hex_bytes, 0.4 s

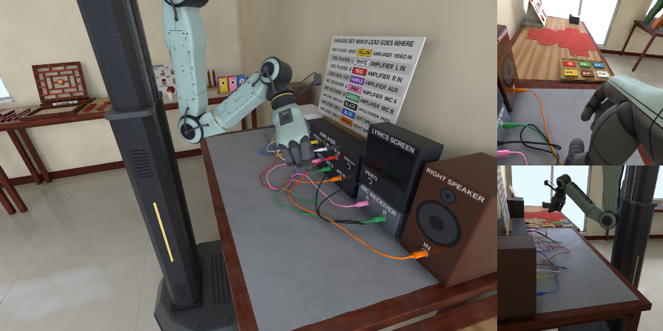R 146 322 571, 39 92 -2, -21 7 -97, 19, tips 22 29 129, 23 83 131, 8 52 90, -13 48 80. Base. Camera 1310, -3 49 87, 100 6 0

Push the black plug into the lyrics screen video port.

done
